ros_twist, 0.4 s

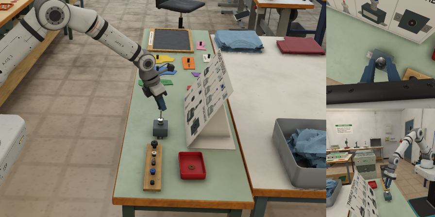R 675 312 128, 31 15 -94, 46 -89 1, 24. Base. Camera 682 -992 877, 0 86 -50, 100 2 3

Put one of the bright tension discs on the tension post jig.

twist: {linear: {x: -0.003, y: -0.001, z: -0.047}, angular: {x: 0.00, y: 0.00, z: 0.00}}
gripper: {position: 0.020}
cmd_vel: {linear: {x: 0.000, y: 0.000}, angular: {z: 0.000}}
